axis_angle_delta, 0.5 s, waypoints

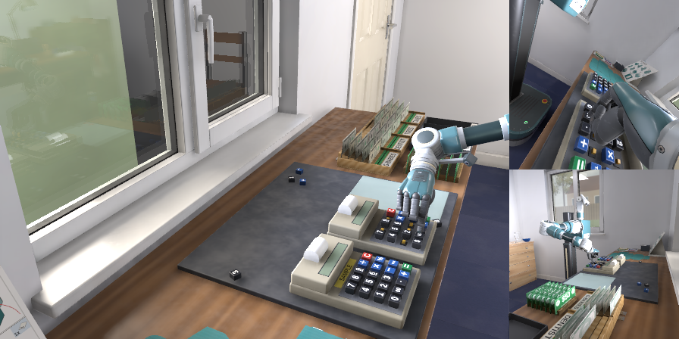R 326 -321 828, -8 33 -94, 4 94 33, 0, tips 21 44 80, 17 48 125, 6 44 74, -10 40 66, -22 38 60. Base. Camera 225 684 1413, 43 -80 -42, -88 -47 -1

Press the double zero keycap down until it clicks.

position: -0.2 -0.3 -2.2; rotation: -0.64 -0.68 0.35 0.2; thumb: 0.1 0.1 0.0; index: 0.0 -0.1 0.0; middle: 0.0 0.0 0.0; ring: 0.0 0.0 0.0; little: 0.0 0.0 0.0
base: 0.0 0.0 -0.1
